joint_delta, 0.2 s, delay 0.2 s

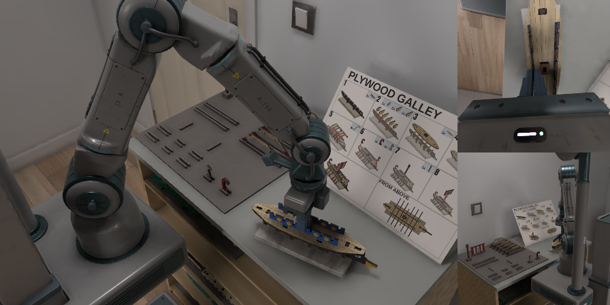R joints 36 21 -10 119 5 40 26, 358 -304 103, -1 -1 -100, 97 26 -1, 3. Torso joints 528. Base. Camera -158 -674 840, 50 58 -65, 73 -68 -5

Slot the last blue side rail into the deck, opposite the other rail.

R513508508503516490482497 B500500500
